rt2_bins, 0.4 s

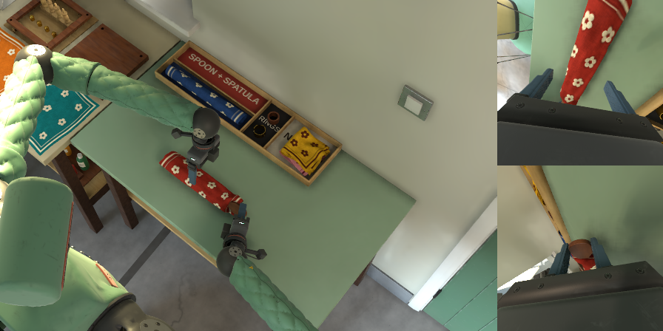R 603 -53 40, 76 49 -43, -45 -7 -89, 39. L 621 114 99, -19 -5 -98, 97 15 -20, 96. Base. Camera 16 -562 1809, 36 30 -88, 64 -77 0

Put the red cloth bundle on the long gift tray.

0 128 128 128 128 128 128 185 126 122 126 129 130 98 32 128 128 128
